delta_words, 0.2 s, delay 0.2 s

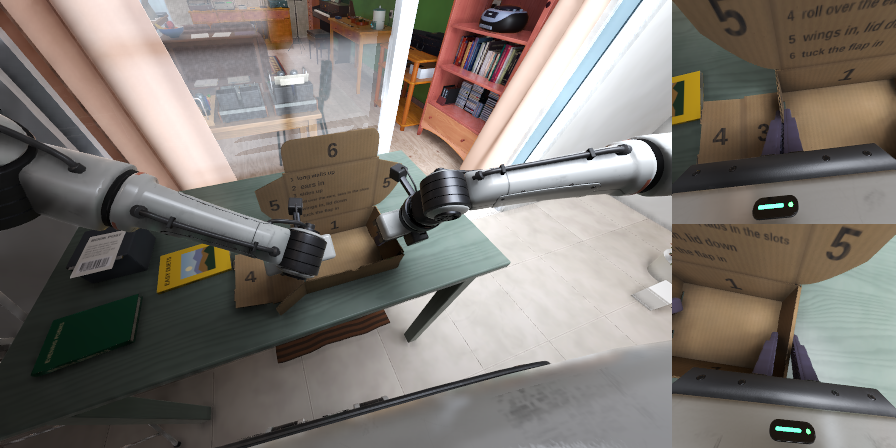R 125 455 353, -13 91 39, 94 -1 33, 24. L -96 479 317, -18 83 53, 95 0 32, 2. Base. Head -12 49. Camera 1299, 0 75 66, 100 0 0

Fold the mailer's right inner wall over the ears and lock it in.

R right 12 down 16 near 1 tipaway 0 close 15 L left 1 down 10 tipnear 1 close 2 B500500500 E500500
